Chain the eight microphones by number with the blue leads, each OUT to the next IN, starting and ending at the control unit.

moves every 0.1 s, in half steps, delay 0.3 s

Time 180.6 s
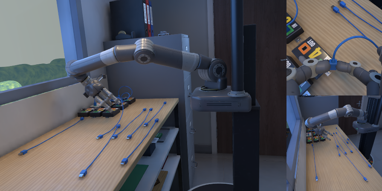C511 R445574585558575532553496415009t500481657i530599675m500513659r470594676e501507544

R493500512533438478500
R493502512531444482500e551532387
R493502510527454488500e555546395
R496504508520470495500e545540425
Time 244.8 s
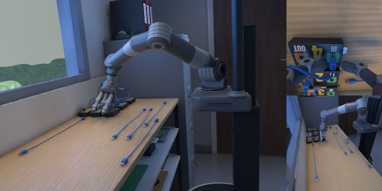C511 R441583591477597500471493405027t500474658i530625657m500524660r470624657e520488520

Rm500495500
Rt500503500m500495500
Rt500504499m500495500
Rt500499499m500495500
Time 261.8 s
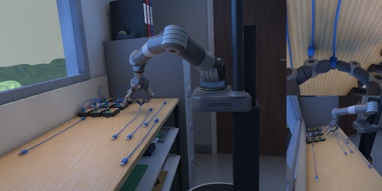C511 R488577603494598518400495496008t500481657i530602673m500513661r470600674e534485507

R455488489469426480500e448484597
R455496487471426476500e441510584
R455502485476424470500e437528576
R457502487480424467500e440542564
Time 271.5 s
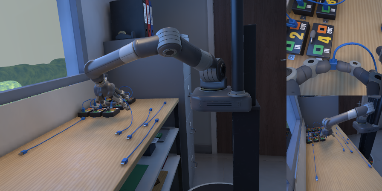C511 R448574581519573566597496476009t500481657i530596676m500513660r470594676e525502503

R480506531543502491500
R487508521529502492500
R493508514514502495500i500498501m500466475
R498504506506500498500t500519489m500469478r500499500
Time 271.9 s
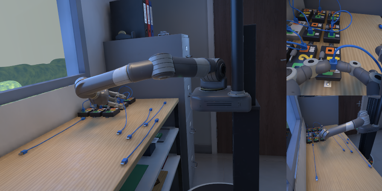C511 R443574590527542586596497471009t500481657i530595676m500513660r470594676e517525504

Rt500516492i500494502m500473483r500495502
Rt500512494i500494502m500478487r500494503
Rt500510495i500497501m500481489r500497501
Rt500511495i500501500r500501500
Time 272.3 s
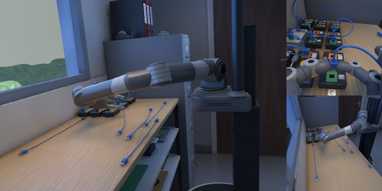C511 R442574591529535589595497470009t500481657i530591677m500513660r470592677e515530506

R500506500i500503499r500504498
R500514502
R500522502500500498500i500503499r500503499
R500528500
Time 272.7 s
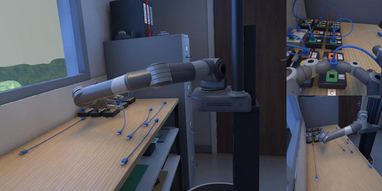C511 R442575591529535589595497470009t500480658i530591678m500513661r470591678e515530506

R500526500
R500522500
R500518500
R500514500
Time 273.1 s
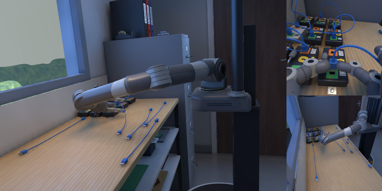C511 R442580592529535589595496470009t500480658i530594677m500513661r470594677e515533506

R502514500t500513493m500478486
R502510502t500515492m500474484
Rt500517490m500471480
R500508502t500519489m500469478
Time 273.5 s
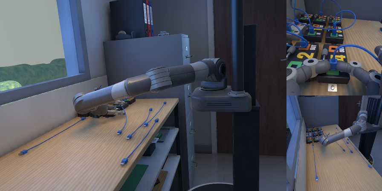C511 R442583591529535589595497470009t500480657i530594677m500513660r470594677e515535507

Rt500521487m500466474
Rt500522486m500465473
R500500500
hold
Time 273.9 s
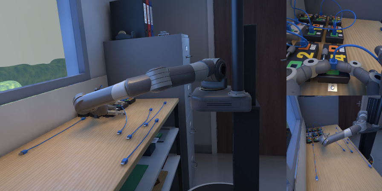C511 R442583592529535589595497470009t500481657i530594677m500513660r470594677e514535507

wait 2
R500504502498500500500
R502508502t500518489i500506497m500471479r500506497
R502508502496500500500t500507496i500517491m500488492r500517491
R500508502496500502500t500497500i500521488m500505499r500522488
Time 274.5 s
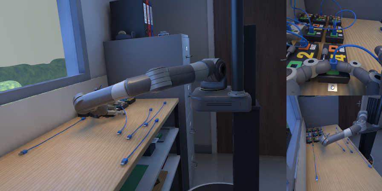C511 R442583592529535589595496470009t500481657i530594677m500513660r470594677e514534507

R500508502496500502500t500495501i500519488m500509500r500519487
R500506500496500500500t500494501i500514490m500510500r500514489
R502500500492500501500t500495501i500509492r500510492
R502498500484500505500t500498501m500502500
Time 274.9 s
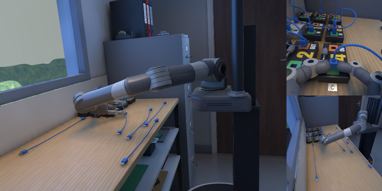C511 R442584592529538588595497470013t500480657i530612667m500516660r470612667e515533507

R502496502471502508500i500505496m500499500
R502496504459502511500t500501500
R502494504449502515500
R502494504445502515500i500504496
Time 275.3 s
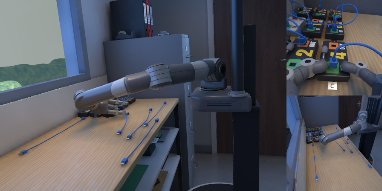C511 R442584592528547584595496470025t500475658i530619662m500523660r470625657e515526507

R502496504443504514500
R500496504441504514500
R502496504441504514500i500504496
R502498504443504514500
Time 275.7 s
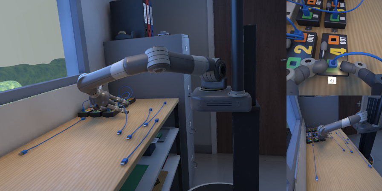C511 R442584592522577560595495470023t500476658i530622659m500522660r470625657e515505515

R500498504447504515500
R500498502453504513500
R502498502465502508500
R502498502478502505500
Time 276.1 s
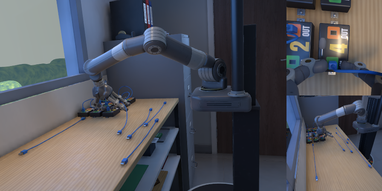C511 R442584591512598516595493470023t500476658i530622660m500522660r470625657e514487532

hold
R500500500496500500500
hold
hold
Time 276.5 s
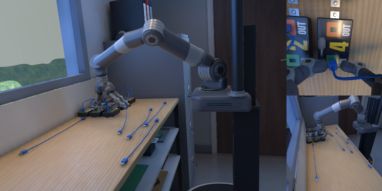C511 R442584591507600498595492470023t500476658i530622660m500522660r470625657e514482541

hold
R500496502
hold
hold
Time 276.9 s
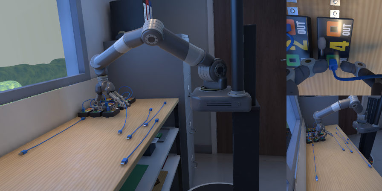C511 R442584591508600498595492470023t500476658i530622660m500522660r470625657e514482541

hold
Rt500504500i500503497m500496500
Rt500505500
Rm500495500
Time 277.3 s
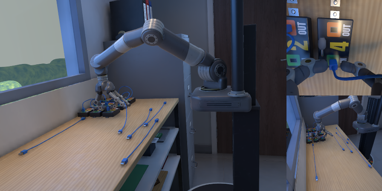C511 R442583592508600498595492470023t500476658i530622660m500522660r470625657e514482541

Rt500504500m500495500
Rt500498500m500495500
Rm500499500
Rt500508495i500502498m500486492r500498501
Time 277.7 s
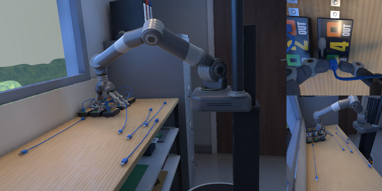C511 R442583592508600498595492470014t500480658i530621661m500517660r470625657e514482541

Rt500519489i500499501m500473482r500495504
Rt500525484i500495504m500466473r500493506
R500494500t500524485i500493505m500466474r500492506
R502488500t500524485i500492506r500492506
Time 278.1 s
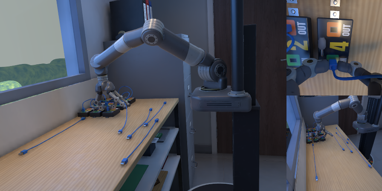C511 R442584592508600498595492470010t500480657i530619662m500513658r470621660e514482541

R502474502t500525484i500492505r500492506
R501458508i500492505m500465473r500492505
R499444522i500493504r500492505
R495440540i500493504m500464472r500492505
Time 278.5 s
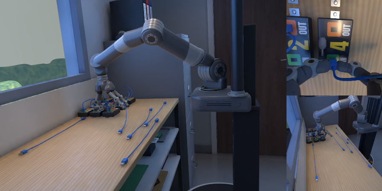C511 R442581592508600498595492470009t500481658i530611668m500514659r470613666e515481542

R494448566t500525483i500493504r500492505
R495460586500500498500r500492504
R492480602
R491496610500500498500
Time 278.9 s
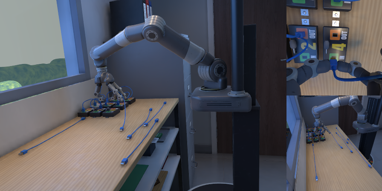C511 R441568603508600498595492470009t500482658i530601674m500514659r470602674e515477548

R491500616i500498501r500497501
R491502614
R491508608500500500500
R494516600
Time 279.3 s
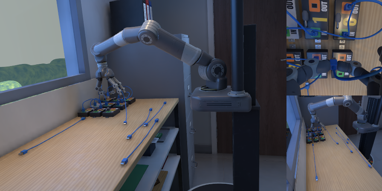C511 R440566628510600498595490470009t500482658i530599675m500514659r470596676e509483565

R493528578500500500500
R494536556502500500500
R496532530502500500500
R499522510
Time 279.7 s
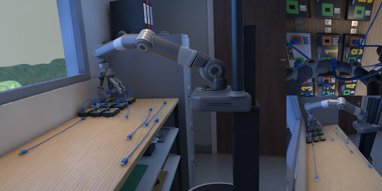C511 R438570646511599497595489470009t500482658i530598675m500514659r470595676e505492583

R502510502
R500504500
hold
hold
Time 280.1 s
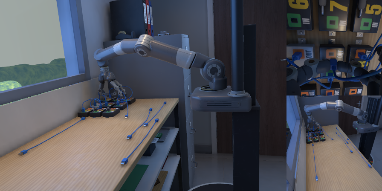C511 R438575650511599498595489470009t500482658i530598675m500514659r470595676e504496586

R500506500
R498516502502500502500
R498526502
R498530500
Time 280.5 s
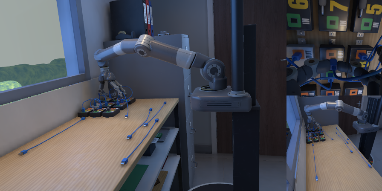C511 R438576650511599498595489470009t500482658i530598675m500514659r470595676e504496586

R500526500
R500520500
R500514500
R500510500
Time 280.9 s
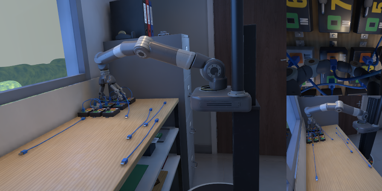C511 R438581650510599499595490470009t500482658i530598675m500514659r470595676e503499585

R500508500500500502500
hold
hold
hold
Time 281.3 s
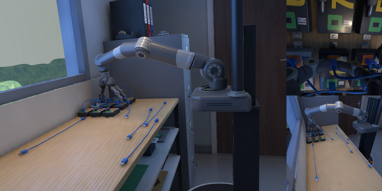C511 R438583650510600499595490470009t500482658i530599675m500514660r470595676e503499585

R500504500
R500510500
R500516500
R500520500500500500500
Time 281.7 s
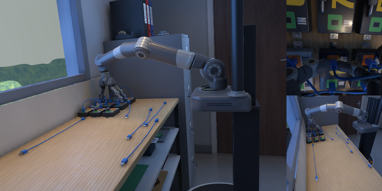C511 R438584650510600499595490470009t500482658i530599675m500514660r470595676e503499585

R500524502
R500524502500500500500
R500528502
hold
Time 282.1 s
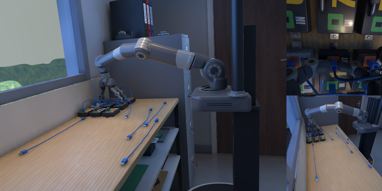C511 R438585650510599499595490470009t500482657i530599675m500514659r470596675e502501585

R500528502
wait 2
R500520502t500521486i500500499m500467476r500501500
R500512502t500508494i500511493m500484489r500506497
R500508502500500500500t500493501i500516490m500506499r500515491
R500506502t500486501i500520487m500515501r500523485
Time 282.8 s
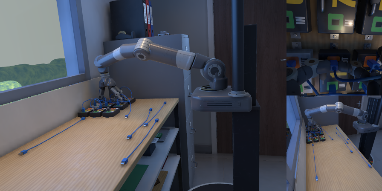C511 R438585650511599499595489470009t500482657i530600674m500514659r470597675e502501585

R500498502t500485502i500519486m500517502
R500484500t500485503i500510491r500513490
R500468498t500489501i500504496m500504500r500506495
R500454494t500492500
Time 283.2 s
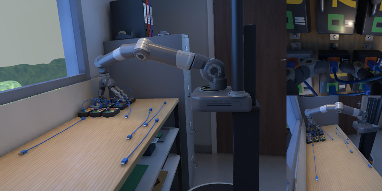C511 R438585650511599499595489470034t500471658i530623658m500528660r470620661e502501585

R505440486498498500500
R511436477496498502500t500502500m500499500
R518440461494498502500t500505500
R525450445492496501500t500506500
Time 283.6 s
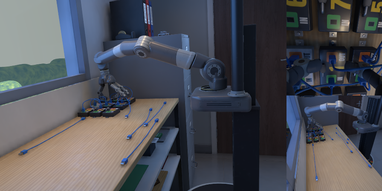C511 R438576649511599499595489470045t500462658i530625656m500531660r470625657e504496584

R530470432490496503500
R535486424490496503500
R537494420490494503500
R537498416488494503500
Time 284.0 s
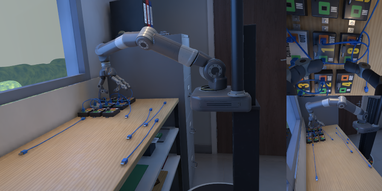C511 R444565635507599492596491474039t500468658i530625656m500530660r470625657e509483575

R537500416488494503500
R537500418488494501500
R537500418488496501500
R537500416488496503500
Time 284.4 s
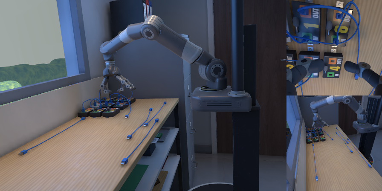C511 R451565618504599485597492478038t500468658i530625656m500530660r470625657e517472563

R539498416488494503500
R537502418486494501500
R533512424488494501500
R530526430490494501500
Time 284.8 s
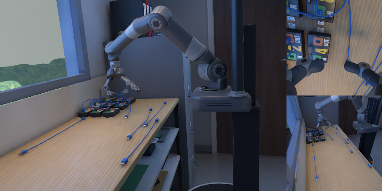C511 R459565599502597477598494482038t500468658i530625656m500530660r470625657e527463554

R528546438490496501500
R525564447490496501500e493510480
R519570459e483518481
R514564469496498500500e481518489
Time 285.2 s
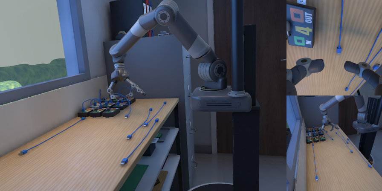C511 R466571583502595469599494487038t500468658i530625656m500530660r470625657e533459550

R509546483
R504526494498500500500
R502510496
hold
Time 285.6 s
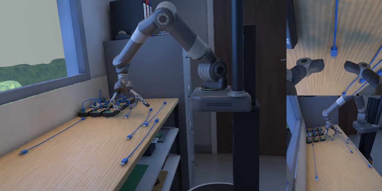C511 R469584576502594466599494489038t500468658i530625656m500530660r470625657e529463547

R500500500
hold
R500502502t500503500m500496500
R500510502t500504500
R500520502t500504500m500496501
R502528502t500504500m500496501
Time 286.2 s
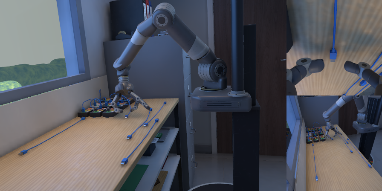C511 R470586576502594465599494489038t500468658i530625656m500530660r470625657e529463547

R502530502m500495500
R500522500t500503500m500495500
R500514500t500503500m500495500
Rt500503500m500495500
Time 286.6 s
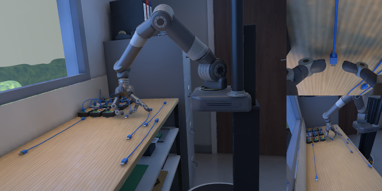C511 R470592576502594465599494489027t500473658i530625656m500524660r470625657e526466547

R502506500t500503500i500499501m500495500
Rt500503500m500495500
Rt500504501i500499501m500495500
Rm500495500
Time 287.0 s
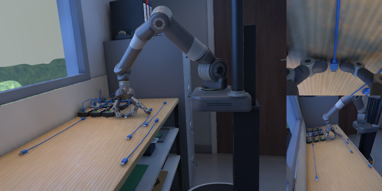C511 R469593576502594465599494489020t500476657i530626656m500518660r470625657e525467547

Rt500499501m500499500
Rt500508497i500495504m500486492r500497503
Rt500516491i500493506m500474482r500493506
Rt500522487i500493506m500466474r500493506
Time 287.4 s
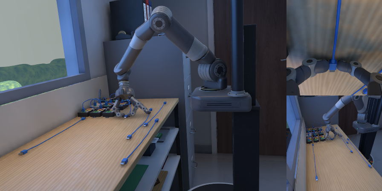C511 R469593576501594466599494488013t500478658i530626656m500514661r470625657e525467547

Ri500493506r500492506
R502502500t500522488i500493506r500492506
R500494500i500493506r500492506
R498482500502500502500t500522487i500492506m500466474r500492505
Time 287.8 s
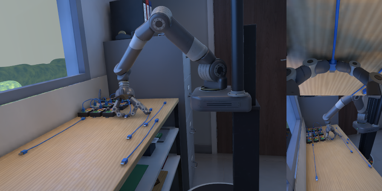C511 R470593576503594466599493488009t500480656i530624657m500512659r470617663e525467547

R494464502510500503500t500522487i500492506r500492505
R488448505520502499500t500520489i500492506m500468477r500492505
R477434509532502496500t500517491i500492505m500472482r500492505
R471430512544502495500t500516492i500492505m500473483r500492504e537498426
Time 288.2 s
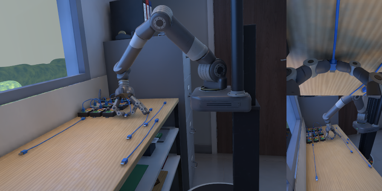C511 R469587577502596471599494488009t500481657i530615664m500513660r470606671e528465546

R467432512555504493500t500518490i500492505m500470480r500496502
R463444514559504492500t500520488i500492505m500468476
R461462516561504492500t500522486i500492504m500465473r500498500
R459480515561504492500i500492504r500498500
